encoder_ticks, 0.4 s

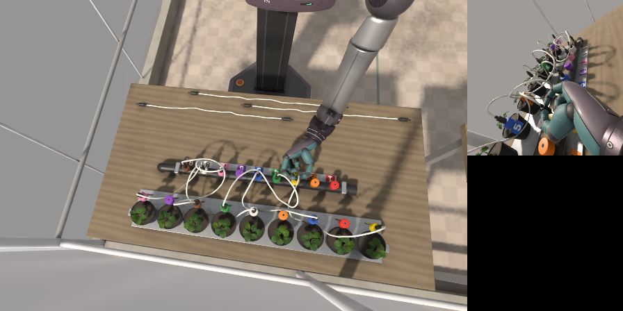R joints -44 84 -19 84 74 -55 81, 661 128 83, 96 17 -22, 15 -98 -8, 0, tips 18 37 105, 21 58 107, 7 45 63, -10 43 55, -22 42 50. Torso joints 799. Base. Camera 865 16 909, -30 -11 -95, -15 99 -7
1550,3007,1827,3009,2890,1424,2967,0,18,37,105,21,58,107,7,45,63,-10,43,55,-22,42,50,799,0,0,2048

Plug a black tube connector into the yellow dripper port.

1552,3019,1831,2997,2891,1421,2969,0,21,53,97,23,40,94,7,45,63,-10,44,55,-22,42,51,799,0,0,2048
